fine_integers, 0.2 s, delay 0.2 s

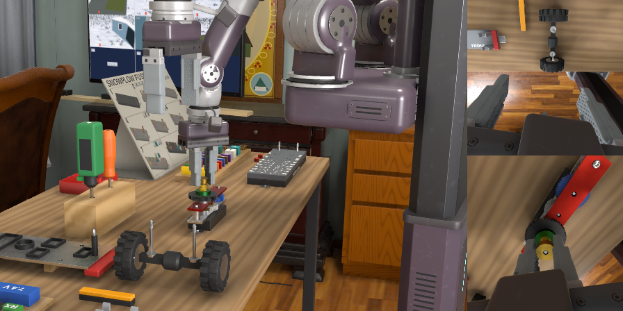R 315 154 106, 0 0 -100, -58 -81 0, 22. L 200 460 315, -1 0 -100, 0 -100 0, 92. Base. Camera -332 1338 461, 43 -88 -22, -90 -44 2
31466,15390,10576,-29902,9622,-42,2223,20018,46029,31466,31383,13,-143,9217,0,0,0

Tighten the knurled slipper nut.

31376,15453,10492,-23373,20893,120,23,19975,46034,31473,31380,13,-139,9217,4,19,1
